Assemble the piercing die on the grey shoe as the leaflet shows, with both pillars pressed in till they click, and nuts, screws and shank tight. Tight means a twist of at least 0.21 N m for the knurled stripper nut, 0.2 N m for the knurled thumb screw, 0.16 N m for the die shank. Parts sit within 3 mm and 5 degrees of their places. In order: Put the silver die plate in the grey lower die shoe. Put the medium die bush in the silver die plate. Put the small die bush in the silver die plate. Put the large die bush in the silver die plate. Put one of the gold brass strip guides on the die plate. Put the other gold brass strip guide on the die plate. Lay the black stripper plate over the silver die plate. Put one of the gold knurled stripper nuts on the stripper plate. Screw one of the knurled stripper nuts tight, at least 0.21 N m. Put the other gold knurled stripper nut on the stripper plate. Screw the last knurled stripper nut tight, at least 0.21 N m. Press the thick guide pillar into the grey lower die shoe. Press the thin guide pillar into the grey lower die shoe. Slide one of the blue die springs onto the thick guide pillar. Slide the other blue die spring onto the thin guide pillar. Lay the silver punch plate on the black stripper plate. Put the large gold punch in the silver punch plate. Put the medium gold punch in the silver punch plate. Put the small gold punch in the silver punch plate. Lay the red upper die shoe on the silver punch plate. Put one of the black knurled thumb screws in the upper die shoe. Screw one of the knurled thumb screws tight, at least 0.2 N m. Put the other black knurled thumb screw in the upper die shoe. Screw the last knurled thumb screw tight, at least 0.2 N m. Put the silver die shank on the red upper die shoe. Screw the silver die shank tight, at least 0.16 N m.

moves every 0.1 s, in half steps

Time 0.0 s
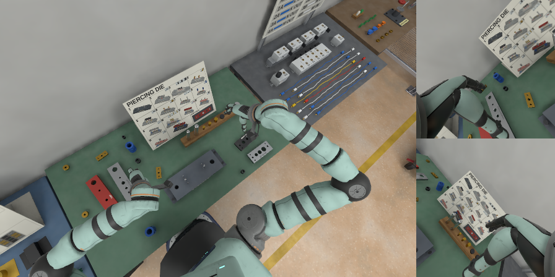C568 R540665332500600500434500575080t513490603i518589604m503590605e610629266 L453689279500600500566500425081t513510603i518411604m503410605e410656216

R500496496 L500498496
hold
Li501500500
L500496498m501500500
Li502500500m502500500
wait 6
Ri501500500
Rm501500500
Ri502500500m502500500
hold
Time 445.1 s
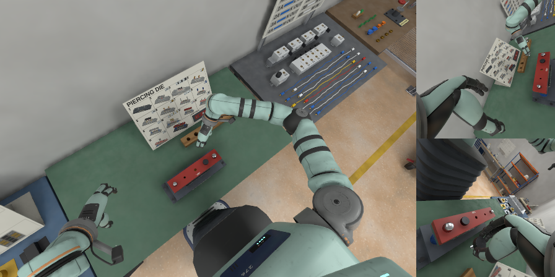C568 R510700321500600501448501415021t513522604i520556605m506555606e590645323 L447638254500600500510500401066t512500604i520421605m505421605e425604162

R472492446500464500500
R470494446500464500500
R470494446500464500500
R472496446500464500500
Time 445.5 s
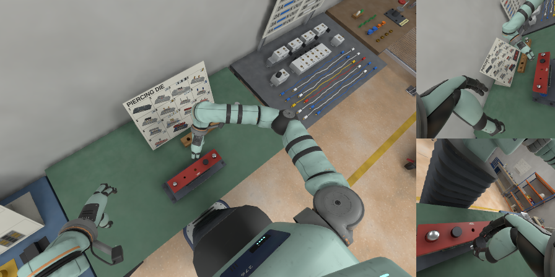C568 R504699309500600501474501404021t513522604i520556605m506555606e579646322 L447638254500600500510500401066t512500604i520421605m505421605e425604162

R472498446500464500500
R472500446498464500500
R474502446500464500500
R474504446500464500500
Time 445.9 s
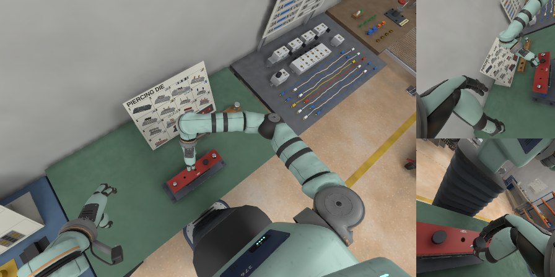C568 R497700297500600500502500400021t513522604i520556605m506555606e567647318 L447638254500600500510500401066t512500604i520421605m505421605e425604162

R472508448500466500500
R474512452500468500500
R480516458500472502500
R488520472500480502500
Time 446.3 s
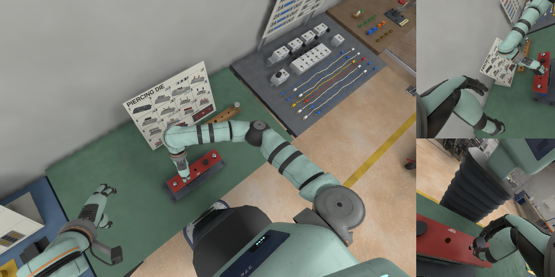C568 R492704288500600500524500403021t513522604i520556605m506555606e555649312 L446638254500600500510500401066t512500604i520421605m505421605e425604162

R494522484500488500500
R500512492
hold
hold
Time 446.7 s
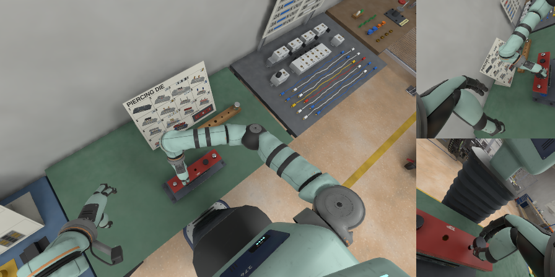C568 R491707286500600500528500404021t513522604i520556605m506555606e553650309 L447638254500600500510500401066t512500604i520421605m505421605e425604162

hold
R502498500
hold
R504500500
R504504500
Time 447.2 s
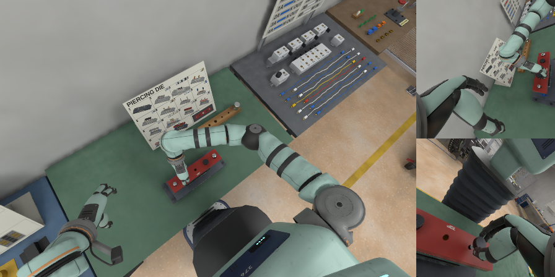C568 R491707286500600500528500404021t513522604i520556605m506555606e553651309 L447638254500600500510500401066t512500604i520421605m505421605e425604162

R504510500
R504514500
R504516498i500498499m499495497
R502520500502500502500
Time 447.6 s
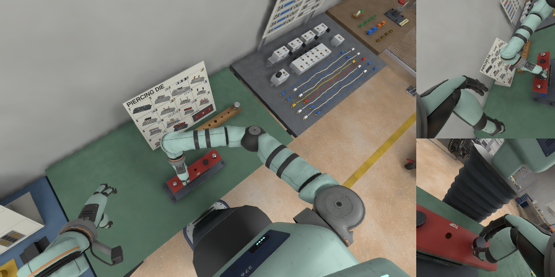C568 R491711286500600500528500404021t513522604i520556605m506555606e552653308 L447638254500600500510500401066t512500604i520421605m505421605e425604162

R502516500
hold
R504498500500500500500t499506499
hold
hold
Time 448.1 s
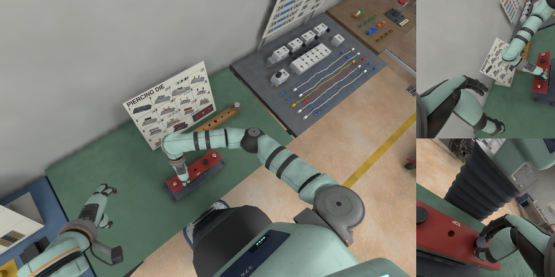C568 R491713286500600501528501404021t513522604i520556605m505554605e552654308 L447638254500600500510500401066t512500604i520421605m505421605e425604162

hold
R502498500500542500500e532502518
R502498500500582500500
R504498500500596502500
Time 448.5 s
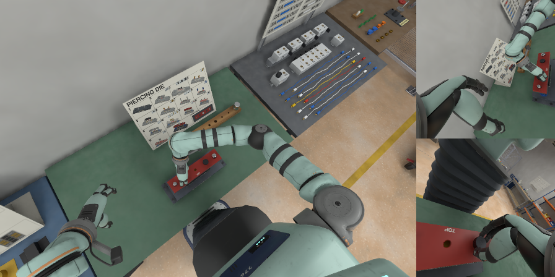C568 R491713286500600501489501401021t513522604i520556605m505554605e559655311 L447638254500600500510500401066t512500604i520421605m505421605e425604162

R504498500498598502500t499504499m500497499
R504500500498598502500t500501500i500499500m500499500
R502498500498586502500t501499500i500501500m500501500
R502498500498518502500t501498500i500502500
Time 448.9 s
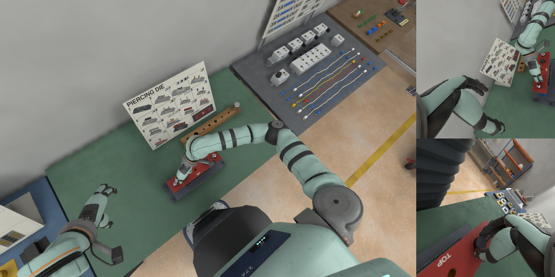C568 R491713286500600501433501426023t512520605i520557605m505556605e575657316 L447638254500600500510500401066t512500604i520421605m505421605e425604162

R502498500500444500500t501498500i500502500m500501500
R502498500500410500500t501497500i500503500m500502500
R500498500500404500500t501497500i500503500m500503500
R500496498500404500500i500502500m500503499
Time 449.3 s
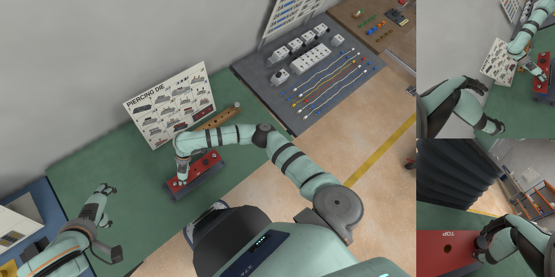C568 R491713287499600500492500400029t513518605i520560605m505559605e563656313 L446638254500600500510500401066t512500604i520421605m505421605e425604162

R502494498500404500500m500503500
R504496498502404500500t500499500
R504496498504404500500i500501500
R502496498504404500500
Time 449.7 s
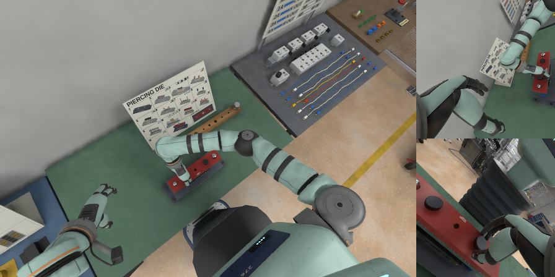C568 R491713286499600500561500421031t513517604i520561605m505561605e546652304 L447638254500600500510500401066t512500604i520421605m505421605e425604162

R502496500504404498500
R504496500504404498500
R504498500504404500500
R502498500502404500500e476484480
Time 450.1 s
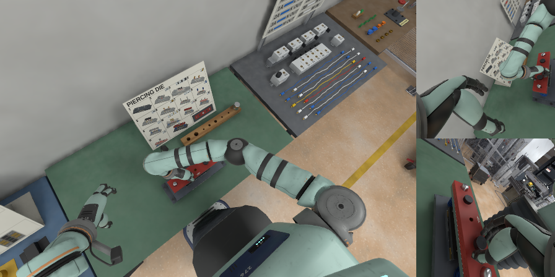C568 R491713286499600499598501482032t513517605i520561605m505561605e537650296 L446638254500600500510500401066t512500604i520421605m505421605e425604162

R504496500504404500500t500503500i500498500m500497500e482478492
R504496500504404500500t500505500i500496500m500495500e492480502
R504496500502410500500t500505500e498482508
R504498500500444500500t499505500i500496500m500495500
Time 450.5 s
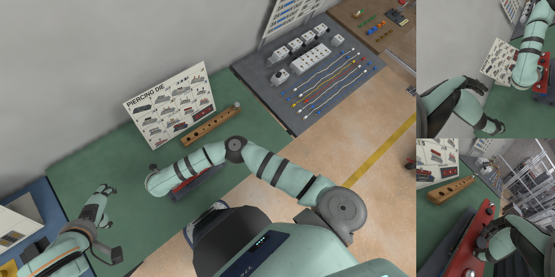C568 R491713286499600500588501548024t513521605i520558605m505557605e535645297 L447638254500600500510500401066t512500604i520421605m505421605e425604162

R502496500t499504500i500496500m501495500
Rt499500500i500496500m501500500
Rt500501499i500501500m500499499
R502498500502508500500t500505499i499499500m500496499
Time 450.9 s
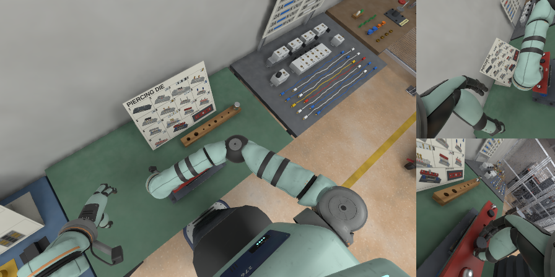C568 R491713287499600500587501550022t513521605i520556605m505556605e536645297 L447638254500600500510500401066t512500604i520421605m505421605e425604162

R502498500500540500500t500507498m500495498
R502498500498576500500m500496499
R502498500500594502500t501506499i500498499
R502496500500596502500t502506499
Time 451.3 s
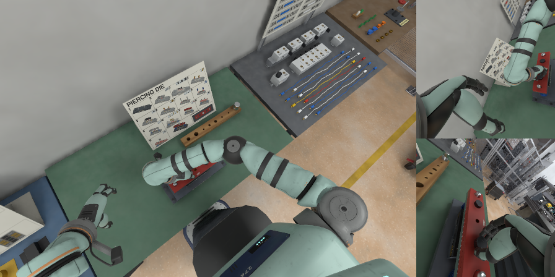C568 R491713287499600501600501495021t512523604i520557605m505556606e534643295 L447638254500600500510500401066t512500604i520421605m505421605e425604162

R504496500498596500500t502505499i500497499m500495498
R504498498498596500500
R502498500500596502500
R502496500500596502500
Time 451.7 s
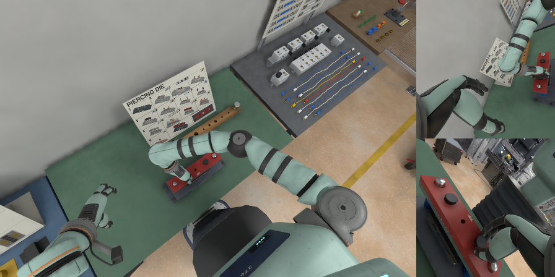C568 R491713287500600501571501430021t513523604i520557605m506556605e539644301 L447638254500600500510500401066t512500604i520421605m505421605e425604162

R504496500498596502500
R504498500498598502500
R502496500498598502500
R504496500498596502500
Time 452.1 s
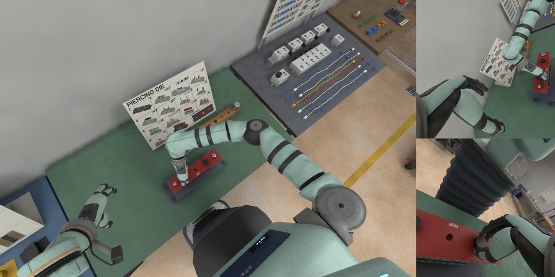C568 R491713287500600501505501400021t514522604i520556605m506556605e553646312 L447638254500600500510500401066t512500604i520421605m505421605e425604162

R504498500498596502500
R504498500498596502500t500504499i499498499m499497499
R504496500498596502500t500501500i500499500m500499500
R502498500500584502500t500499500i500501500m500501500
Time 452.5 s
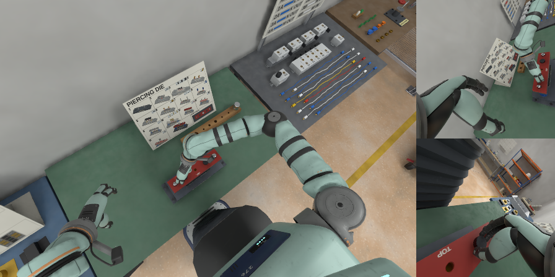C568 R491713287500600501438501421022t514522604i520557605m505556605e569645319 L447638254500600500510500401066t512500604i520421605m505421605e425604162

R502496500500516502500t500499500i500501500m501501500
R504496498498442502500t500498500i500502500m500502500
R502498498498410500500t500497500i500502500m500502500
R500498498500404500500t500497500i500503500m500503500
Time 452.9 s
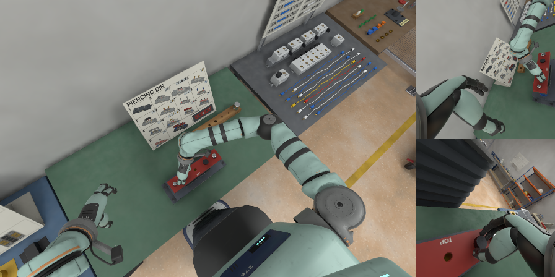C568 R491713287500600500474500404027t514520604i520559605m506559605e565647317 L447638254500600500510500401066t512500604i520421605m505421605e425604162

R502496498502402500500i500502500e418498461
R504496498502402500500t500498500m500503500
R502496498502402500500i500501500
R502498498502404500500t499499500
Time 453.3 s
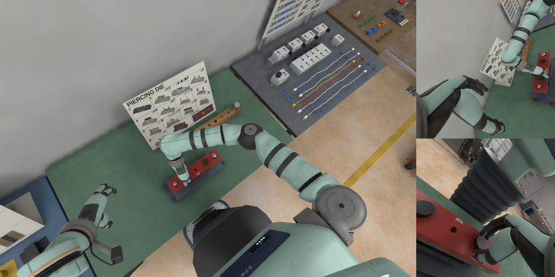C568 R491713287499600499546500411031t513518604i520561605m506562606e549647308 L447638254500600500510500401066t512500604i520421605m505421605e425604162

R504496498504404498500
R504496500504404498500
R504498500504404500500e454488460
R502496500504404500500
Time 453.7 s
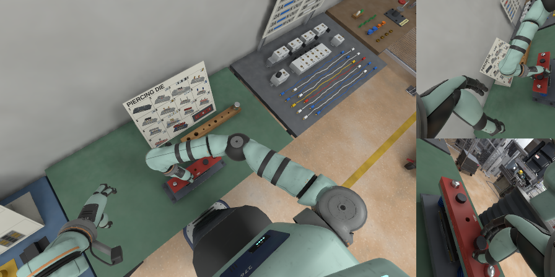C568 R491713287499600499593501464032t513517604i520562605m506562606e537645298 L446638254500600500510500401066t512500604i520421605m505421605e425604162

R504496500504402500500
R504496500504402500500t500502500i500497500m500497500
R504498500504404500500t500505500i500495500m500494500
R502498498502412500500
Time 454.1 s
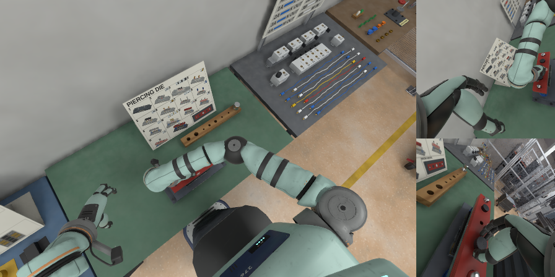C568 R491713287499600500593501536025t513520604i520558605m506558606e535645296 L447638254500600500510500401066t512500604i520421605m505421605e425604162

R502496498502446500500t500504500i500495500m500494500e506502504
R504496500502482500500t500504500i500495500m500499500
Rt500501500i499499500m500498499
Rt500505499i499499500m500497499
R502498500t500504499i499500499m500497499
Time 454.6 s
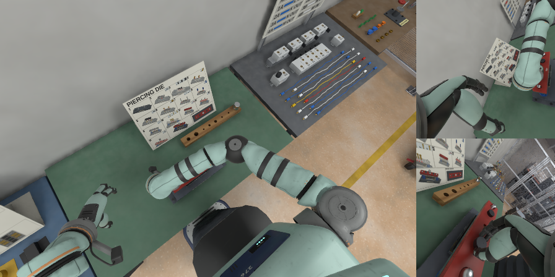C568 R491713287499600501587500550022t513522605i520556606m506557606e536646297 L447638254500600500510500401066t512500604i520421605m505421605e425604162

R502498500500500500500
R502498500500522500500t500503499
R504498500500560500500
R502498500500586502500
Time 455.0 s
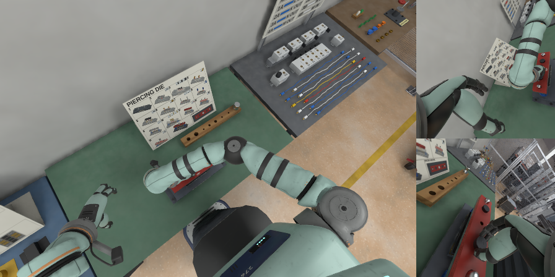C568 R491713287500600501597500523022t512522604i520556605m506556606e534644296 L447638254500600500510500401066t512500604i520421605m505421605e425604162

R502498500498596502500
R502496500498598502500t502505499i500498500
R502496500500598500500i500497500m499496499
R504496500500596500500
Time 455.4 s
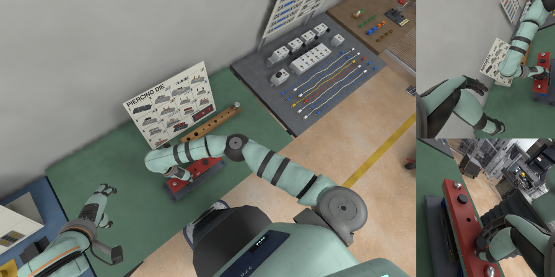C568 R491713287500600501587501451021t512523604i520557605m505557606e536644297 L447638254500600500510500401066t512500604i520421605m505421605e425604162

R504498500498596502500
R502498500498596502500
R504498500498596502500e562500553
R504496500498598502500
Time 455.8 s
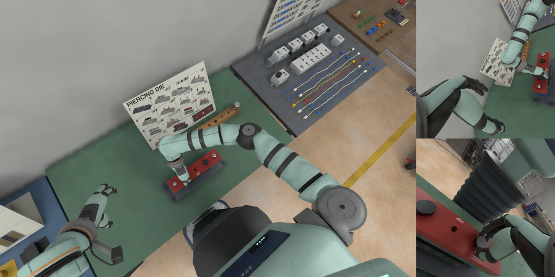C568 R491713287500600501533501405021t513523604i520556605m505556606e547645308 L447638254500600500510500401066t512500604i520421605m505421605e425604162

R504498500498598502500
R504498500498596502500
R504498500498596502500
R502498500498598502500t500502500i500498500m500499500e568482533
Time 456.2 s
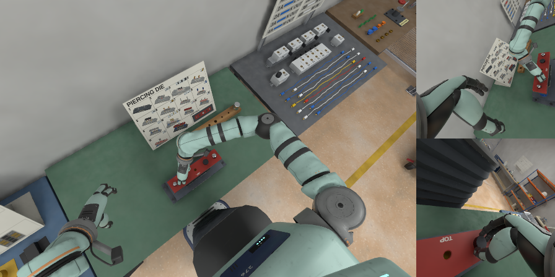C568 R491713287500600501461501408021t513522604i520556605m505556606e563645317 L447638254500600500510500401066t512500604i520421605m505421605e425604162

R502498500500598502500t499500500i500499500m500500501
R504496500498552502500t500499500i500501500m500501500
R504496498498474502500t500498500i500502500m500502500
R502498498500422500500t501498500i500502500m500502499
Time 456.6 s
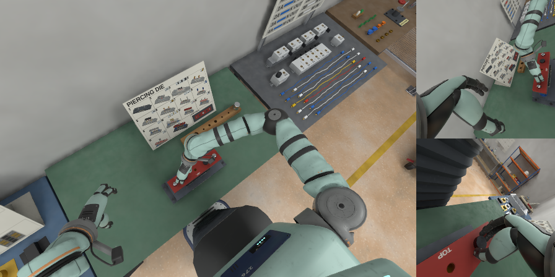C568 R491713287500600501449501414024t513521604i521558606m505558606e568642320 L447638254500600500510500401066t512500604i520421605m505421605e425604162

R500498498500406500500t500497500i500503500m500503500
R502496498500402500500i500503500m500504500
R502496498500402500500t500498500m500503500e418500457
R504496496500404500500t500498500
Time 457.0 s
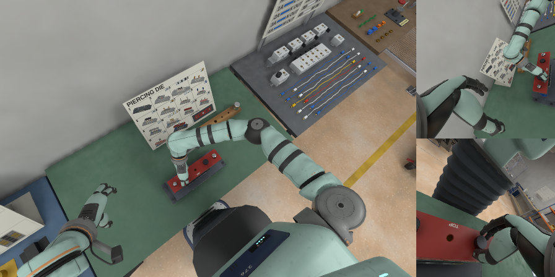C568 R491713287499600500519500402030t513519604i521562606m505561606e554645313 L447638254500600500510500401066t512500604i520421605m505421605e425604162

R502496498502404500500i499500499
R502496498504402500500
R504496498504402498500
R504498500504402498500e446490450
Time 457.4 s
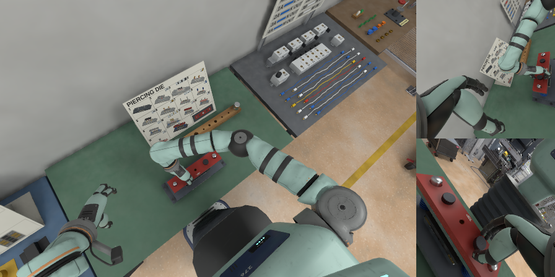C568 R491713286499600499580500440031t513517604i520561605m505562606e540645302 L447638254500600500510500401066t512500604i520421605m505421605e425604162

R502498500504404500500
R504496500504404500500
R504496500504402500500
R504498500504402500500t500505500i500497500m500494499
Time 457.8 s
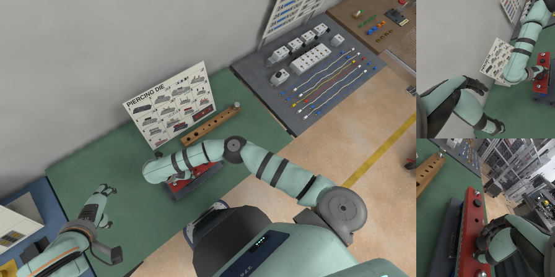C568 R491713287499600500600501509031t512517604i520561605m505562606e534644296 L447638254500600500510500401066t512500604i520421605m505421605e425604162

R504498500502404500500
R502496500502426500500i500497500m500494499
R502496500502464500500t500504500i500497500m500495500
Rt500498500i500497500m501500500
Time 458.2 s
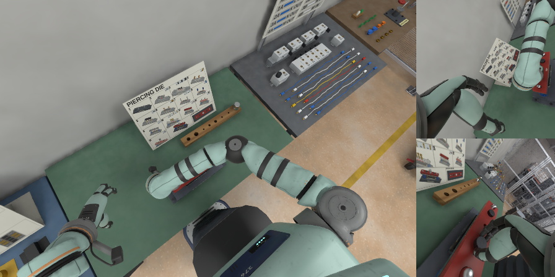C568 R491713287499600500586500551022t513522604i520557605m505556606e536646297 L447638254500600500510500401066t512500604i520421605m505421605e425604162

Rt500498500i500497501
R502498500i500497500
R502498500500524500500i500496500
R504498500500562500500t500503499i500499499m500498499
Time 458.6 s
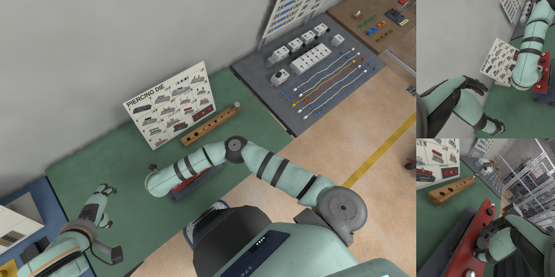C568 R491713287500600500592500538023t513520604i520555605m506557605e535645296 L447638254500600500510500401066t512500604i520421605m505421605e425604162

R502498498500586502500t500507499i500498499m499496499
R502496498500594502500
R502496498498596500500t501504499
R502496498498596500500i499497500m500496499
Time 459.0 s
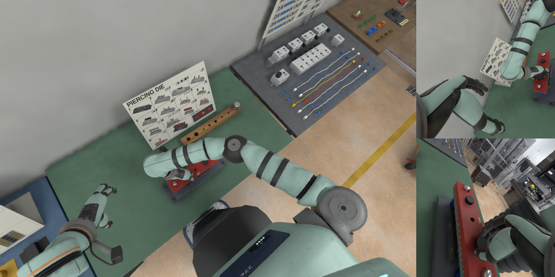C568 R491713287500600501595500468021t512522604i521556605m505557605e535644296 L447638254500600500510500401066t512500604i520421605m505421605e425604162

R504496500500596502500t501501500i499498500m500497499
R504496500500596502500t500502500i499497499
R502496500498596502500
R502498500498594502500t500504499i499496499m500497499e560504549
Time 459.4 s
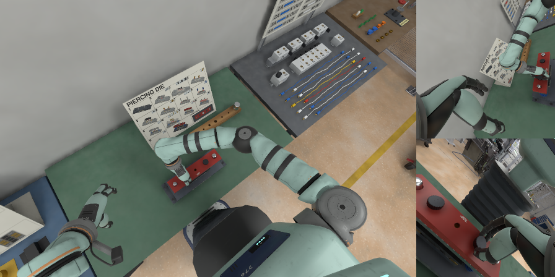C568 R491713287500600501548501412021t513522604i520556605m505556605e543645305 L447638254500600500510500401066t512500604i520421605m505421605e425604162

R504498500498594502500
R504498500498596502500
R502498500498596502500e578496545
R504498500498596502500
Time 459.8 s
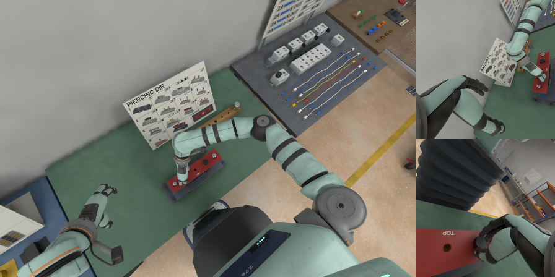C568 R491713287500600501477501403021t512522604i520556605m505555605e559645315 L447638254500600500510500401066t512500604i520421605m505421605e425604161

R504498500500596502500t500502500i500498500m500499500
R502498502500594502500t499500500i500501500m500501500
R504498500t500499500
R504496500500474502500t500498500i500501500m500502500
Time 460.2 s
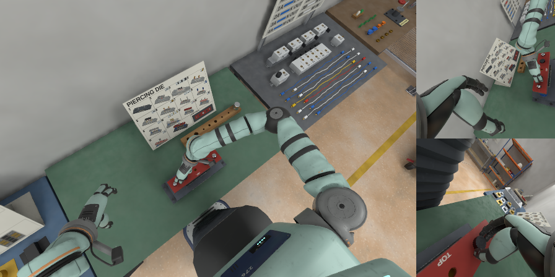C568 R491713287500600501435501424023t512521604i520558606m505557605e569640321 L447638254500600500510500401066t512500604i520421605m505421605e425604162

R504498498500420500500t500497500i500502500m500502500
R502498498500404500500t500497500i500502500m500503500e438522469
R502498498500402500500t500498500i500502500
R502496498500402500500i500502500m500502500
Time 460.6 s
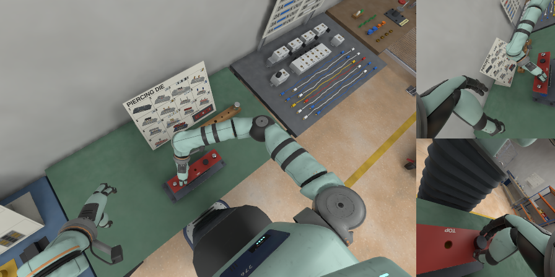C568 R491713287499600500501500400029t512518604i521560606m505560605e558645315 L446638254500600500510500401066t512500604i520421605m505421605e425604162

R504496496502402500500m500502500
R504496498504402500500t501499500e418494447
R504498498502402500500
R502498500502402500500
